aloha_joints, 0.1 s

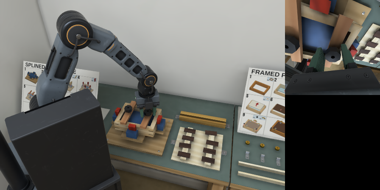R joints 98 23 120 0 38 -76, 9 -385 138, 0 0 -100, -38 -93 0, 43. Torso joints 572. Base. Camera -705 49 882, 68 -40 -61, -53 -85 -4
[1.703, 0.398, 2.089, 0.008, 0.655, -1.323, 0.45, 0.572, 0.000, 0.000, 0.000]

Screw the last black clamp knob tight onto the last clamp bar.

[1.701, 0.395, 2.089, 0.007, 0.660, -1.734, 0.45, 0.572, 0.000, 0.000, 0.000]
